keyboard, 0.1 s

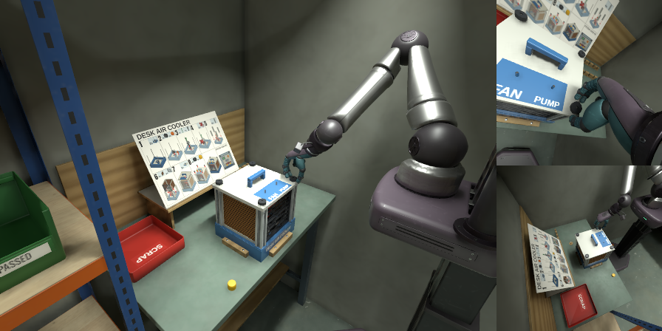R 172 482 854, 0 100 0, -59 0 81, 35, tips 15 22 124, 23 72 125, 7 72 125, -10 41 66, -22 39 60. Base. Camera 735, 0 46 89, 100 -1 0

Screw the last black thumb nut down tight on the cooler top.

> f1 x2 thumb 0 3 0 index -1 -3 0 middle 0 -2 0
